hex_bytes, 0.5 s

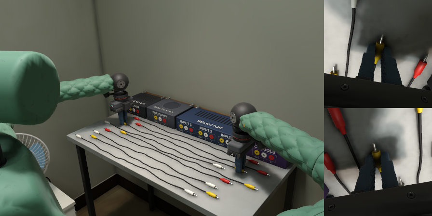R 251 638 899, 0 100 0, -68 0 -73, 11. L -218 638 1318, 0 100 1, 66 0 75, 11. Base. Camera 1431, -2 40 92, 100 5 0

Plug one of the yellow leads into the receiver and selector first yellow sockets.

7DE7E57077FA80579DFFF80681870D8077FC872FFB800800800
